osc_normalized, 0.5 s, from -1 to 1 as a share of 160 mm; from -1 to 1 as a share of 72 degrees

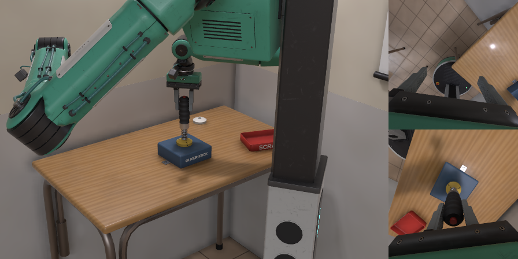R 321 -406 192, 0 0 -100, 99 11 0, 36. L 492 90 294, 0 0 -100, 0 -100 0, 110. Base. Camera -243 1207 869, 28 -87 -41, -95 -31 1

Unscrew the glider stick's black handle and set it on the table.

[-0.003, 0.000, -0.005, 0.000, 0.002, 0.804, 1.00, 0.001, -0.002, 0.000, 0.000, 0.000, 0.000, -1.00, 0.000, 0.000, 0.000]
